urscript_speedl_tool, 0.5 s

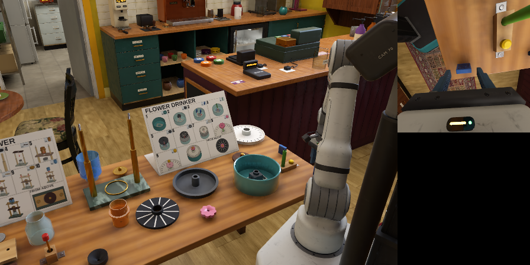R 492 755 1101, 0 100 0, -40 0 92, 62. Base. Camera 818, -1 48 88, 100 1 0

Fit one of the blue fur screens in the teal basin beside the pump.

speedl(in_tool([0.002, 0.001, 0.055, 0.00, 0.00, -0.01]), a=5)
rq_move(204)
set_base([0.000, 0.000, 0.000])
